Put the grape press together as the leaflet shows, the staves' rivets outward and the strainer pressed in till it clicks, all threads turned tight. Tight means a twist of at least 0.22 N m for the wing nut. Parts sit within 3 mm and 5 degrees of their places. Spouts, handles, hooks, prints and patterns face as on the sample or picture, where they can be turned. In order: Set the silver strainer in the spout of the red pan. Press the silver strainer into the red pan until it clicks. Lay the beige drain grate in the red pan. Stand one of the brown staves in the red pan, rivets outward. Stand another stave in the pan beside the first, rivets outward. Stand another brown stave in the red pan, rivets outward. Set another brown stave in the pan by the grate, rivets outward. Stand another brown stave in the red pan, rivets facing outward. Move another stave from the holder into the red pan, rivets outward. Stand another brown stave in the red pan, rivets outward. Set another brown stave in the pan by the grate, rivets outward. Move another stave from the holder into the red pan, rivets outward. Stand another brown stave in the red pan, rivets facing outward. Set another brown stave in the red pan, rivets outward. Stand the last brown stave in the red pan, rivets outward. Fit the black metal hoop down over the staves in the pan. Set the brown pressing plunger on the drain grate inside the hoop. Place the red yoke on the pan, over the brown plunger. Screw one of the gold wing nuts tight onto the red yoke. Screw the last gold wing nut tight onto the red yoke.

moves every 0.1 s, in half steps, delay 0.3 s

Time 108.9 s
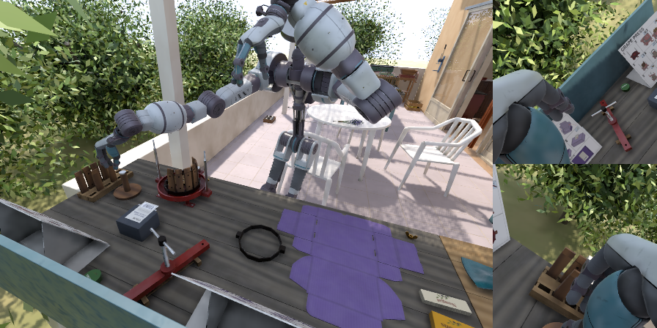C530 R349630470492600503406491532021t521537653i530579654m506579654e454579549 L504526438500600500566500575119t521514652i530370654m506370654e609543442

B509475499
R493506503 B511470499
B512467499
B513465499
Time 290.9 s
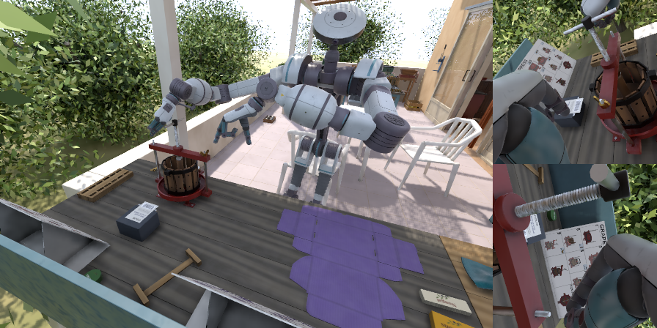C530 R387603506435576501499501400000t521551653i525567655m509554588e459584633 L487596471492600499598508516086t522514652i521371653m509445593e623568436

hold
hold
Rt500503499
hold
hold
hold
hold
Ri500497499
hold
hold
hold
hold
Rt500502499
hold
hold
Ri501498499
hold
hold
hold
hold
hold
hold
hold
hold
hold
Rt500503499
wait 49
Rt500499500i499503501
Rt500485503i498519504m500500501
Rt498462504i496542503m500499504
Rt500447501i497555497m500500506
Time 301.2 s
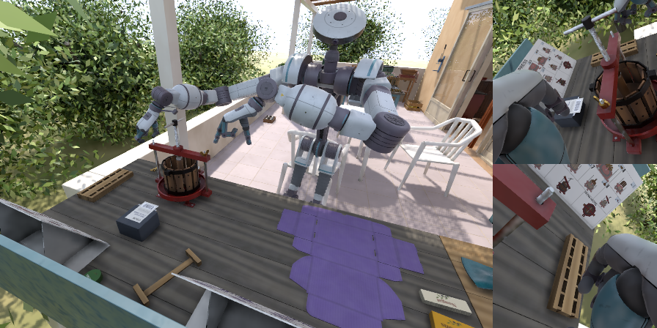C530 R365628537481594527442511420029t523523639i525591635m509554593e460587631 L487596471492600499598509516086t522514652i521371653m509445593e623568436

R480560525490530486500t501502494i500500499
R484562520490530486500t501500497i500501500
R485566519489532488500t501502496
R488576514488530489500t500501498
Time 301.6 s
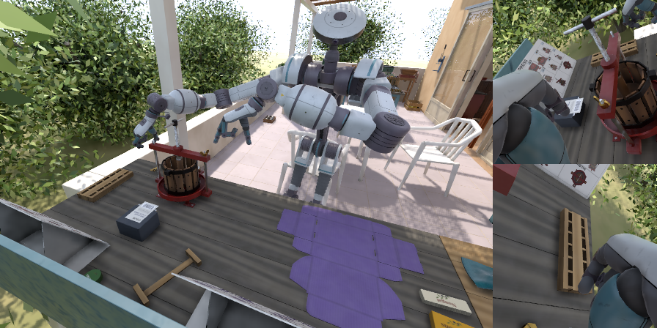C530 R361640543498597524427515434030t523522638i525591635m509554593e461591627 L487596471492600499598509516086t522514652i521371653m509445593e623568436

R491584513490526490500
R494590508493516495500e510524485
R497582505
R499564502500502500500
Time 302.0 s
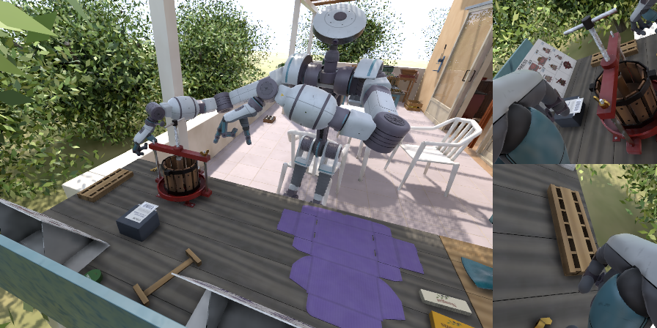C530 R359655546512598514415518450029t524524633i525592635m509554593e462596623 L487596471492600499598509516086t522514652i521371653m509445593e623568436

R500544500500500500500
R500520500
hold
hold
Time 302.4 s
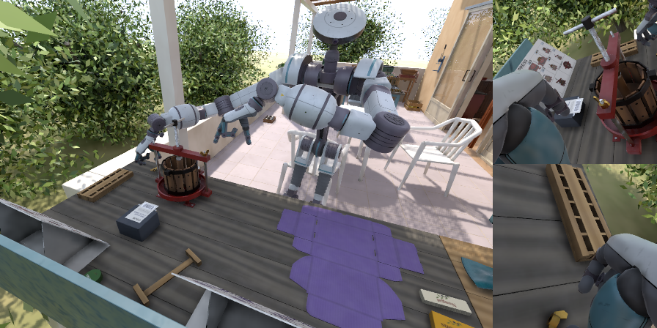C530 R358670547515598512413519455028t524524633i525592635m509554593e464601619 L487596471492600499598508516086t522514652i521371653m509445593e623568437

hold
hold
hold
R497500501
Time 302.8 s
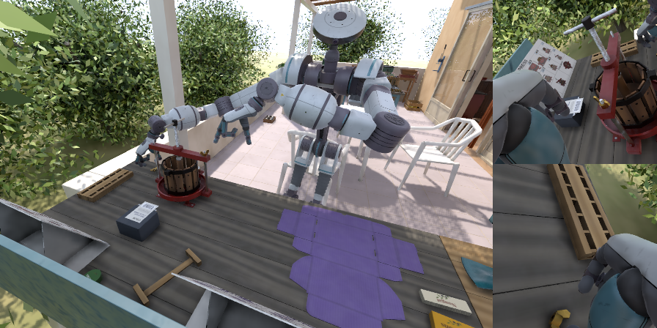C530 R358672547514598512413518454028t524524633i525592635m509554593e465601619 L487596471492600499598509516086t522514652i521371653m509445593e623568437

hold
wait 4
R504510508501502498500
R510522514502504497500
R510538514
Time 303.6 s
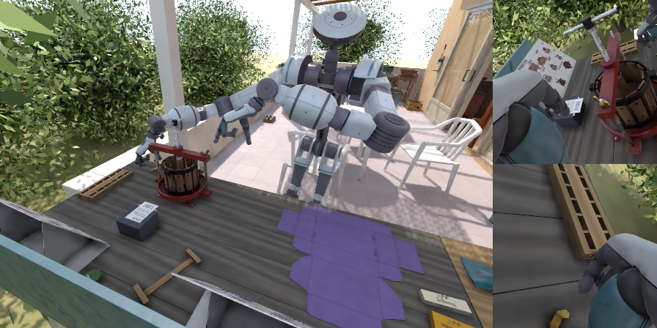C530 R358672547514598512413518454028t524524633i525592635m509554593e465601619 L487596471492600499598508516086t522514652i521371653m509445593e623568437

R508546510
R507542507
R505526503
R502510501
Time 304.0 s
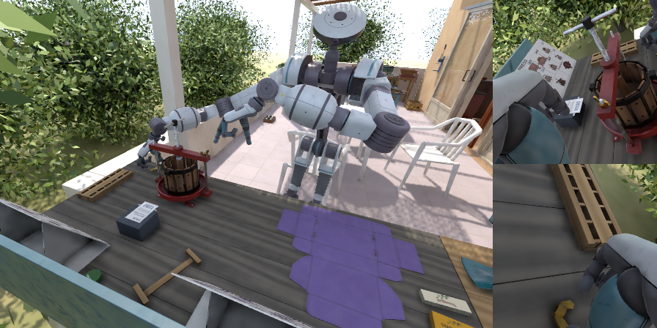C530 R359677549516598512412520456028t524524633i525592635m509554593e466603619 L487596471492600499598509516086t522514652i521371653m509445593e623568437

hold
hold
R500502500
R500504500
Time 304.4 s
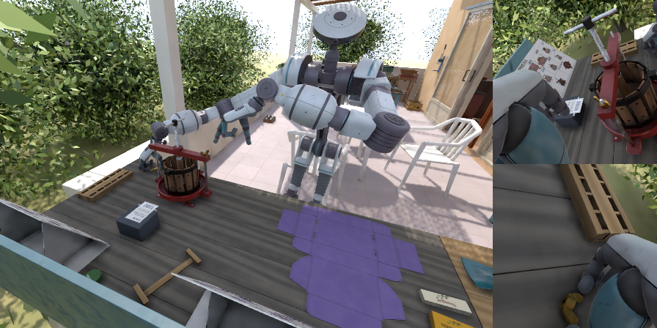C530 R360682550516598512412520456028t524524633i525592635m509554593e467605619 L487596471492600499598509516086t522514652i521371653m509445593e623568437

R500508500
R500514500
R500500500
hold
Ri500501501
hold
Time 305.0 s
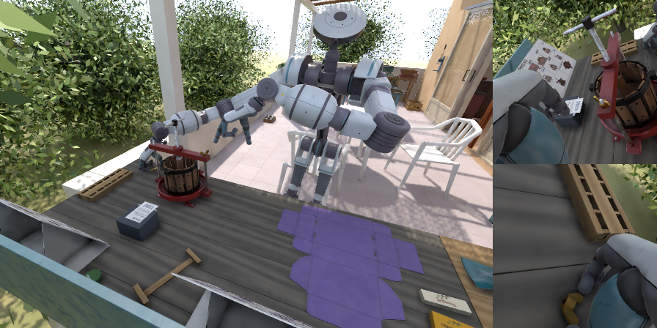C530 R360682550515598512412519456028t524524633i525591634m509554593e467605619 L487596471492600499598509516086t522514652i521371653m509445593e623568437

hold
hold
R500502500500500500500
R500504500497500508500
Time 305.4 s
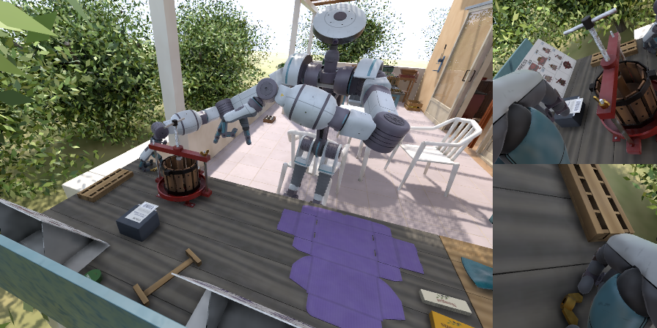C530 R360682550516598512412520456028t524524633i525591635m509554593e467605619 L487596471492600499598508516086t522514652i521371653m509445593e623568437

R500504500494498513500
R502504501
R500502500498500503500
Ri499501500
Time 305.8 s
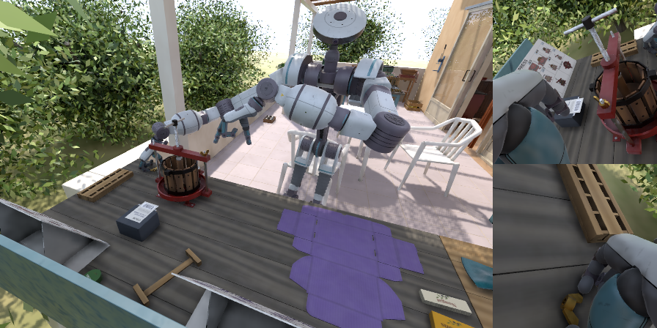C530 R360682550512599511412516456028t524524633i525592635m509554593e467606620 L487596471492600499598508516086t522514652i521371653m509445593e623568437

Rt500501500i500499500
Rt500504500i500495500
hold
Rt500505500i500495500
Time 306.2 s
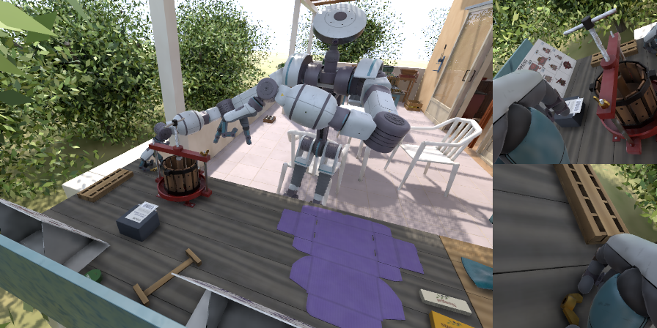C530 R360683550509599509412513455028t524524633i525592635m509554593e468607624 L487596471492600499598509516086t522514652i521371653m509445593e623568437

Ri500495500
Rt501500500i500499500
Rt500501499i500497499m500500497
Rm500499496
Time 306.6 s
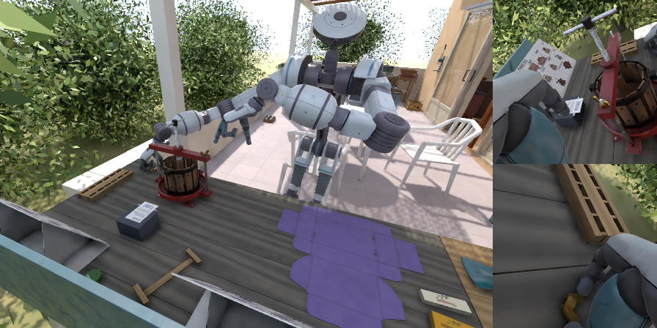C530 R360683550509599509412513455022t524528633i525588635m509554593e468607624 L487596471492600499598508516086t522514652i521371653m509445593e623568437

Rt500504499i501496499
Rm500500496
hold
Rt500504499i500495498m500500496
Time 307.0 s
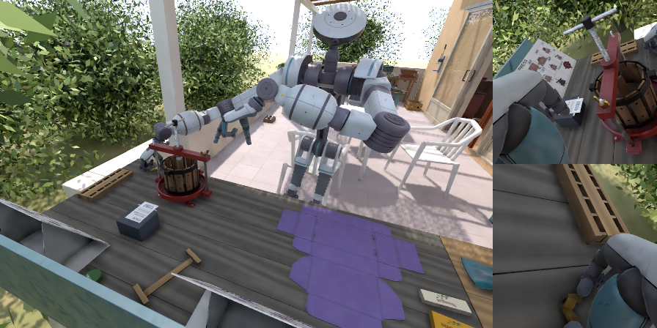C530 R360683550509599509412513455021t524528633i525587635m509554590e468607624 L487596471492600499598508516086t522514652i521371653m509445593e623568437

Rt500505499i500494498m500500496
hold
Rt500506499i501493498m500500497
Rm500501497
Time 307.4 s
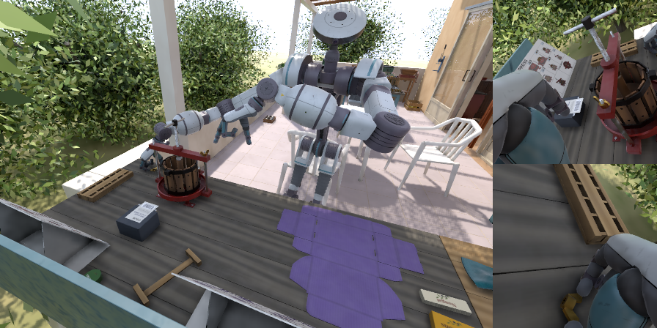C530 R360683550509599509412513455021t524529633i525587635m509554586e468607624 L487596471492600499598509516086t522514652i521371653m509445593e623568437

hold
hold
R500500500m500501498
R500496500
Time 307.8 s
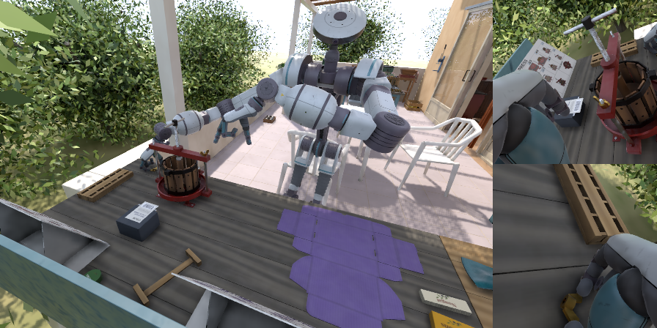C530 R360683550509599509412513455021t524529633i525587635m509555581e468607624 L487596471492600499598509516086t522514652i521371653m509445593e623568437

R500490500
R500486500
R500484500
R502484501
R499486502
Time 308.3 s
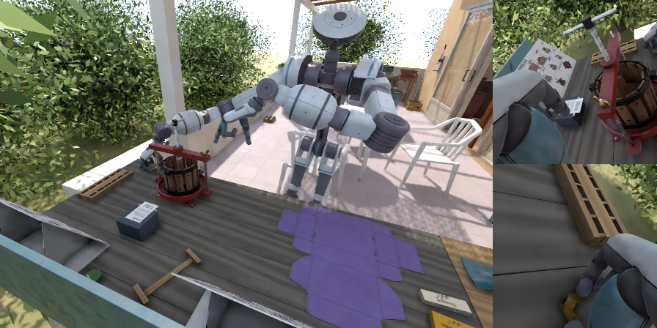C530 R360681550509599509412513455021t524529633i525587636m509556579e468606624 L487596471492600499598508516086t522514652i521371653m509445593e623568437

R499490502
R500494500
hold
hold
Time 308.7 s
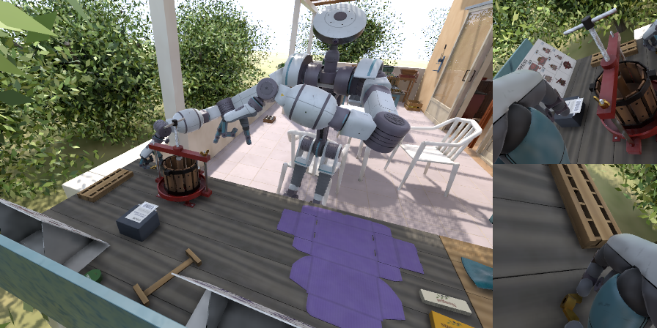C530 R360679550509599509412513455021t524529633i525587636m509556579e468605625 L487596471492600499598509516086t522514652i521371653m509445593e623568437

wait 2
R498500499501496503500
R499500497503494507500
R499500497506490512500
R501500496507486517500
R501498496508480523500
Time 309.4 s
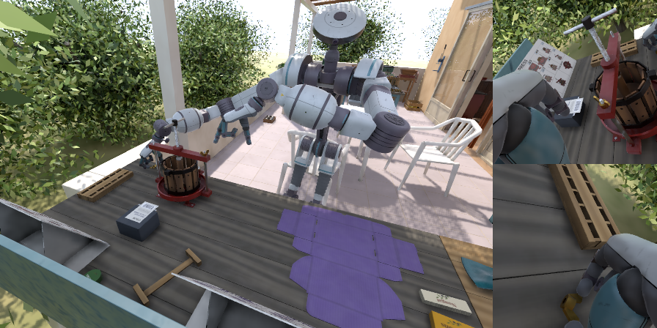C530 R360678550509599510412512454021t524529633i525587636m509556579e468605626 L487596471492600499598508516086t522514652i521371653m509445593e623568437

R502500494511478527500
R502500494511476527500
R500500493511476527500
R499500494511476527500
